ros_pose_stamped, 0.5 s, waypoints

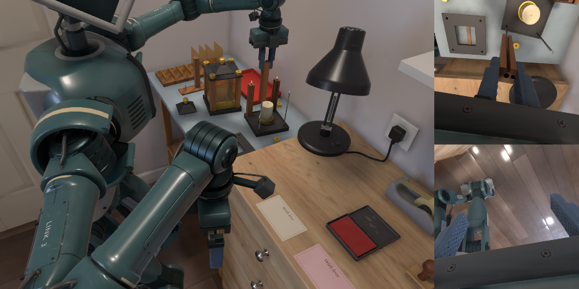R 269 -349 1075, 0 -1 -100, 0 -100 1, 110. L 515 258 1072, 0 -2 -100, 99 17 0, 19. Base. Camera 236 -692 1597, 9 74 -67, 99 -13 0
right_pose: {position: {x: 0.2691, y: -0.3490, z: 1.0754}, orientation: {x: 1.000, y: 0.001, z: -0.002, w: 0.003}}
right_gripper: {position: 0.1100}
left_pose: {position: {x: 0.5153, y: 0.2582, z: 1.0724}, orientation: {x: 0.643, y: 0.765, z: -0.006, w: 0.005}}
left_gripper: {position: 0.0192}
base: {forward: 0.0000, left: 0.0000, turn_left: 0.000}

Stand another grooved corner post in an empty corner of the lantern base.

right_pose: {position: {x: 0.2692, y: -0.3487, z: 1.0754}, orientation: {x: 1.000, y: 0.001, z: -0.002, w: 0.003}}
left_pose: {position: {x: 0.5159, y: 0.2591, z: 0.9979}, orientation: {x: 0.642, y: 0.767, z: 0.001, w: 0.003}}
left_gripper: {position: 0.0093}
base: {forward: 0.0001, left: 0.0000, turn_left: 0.000}
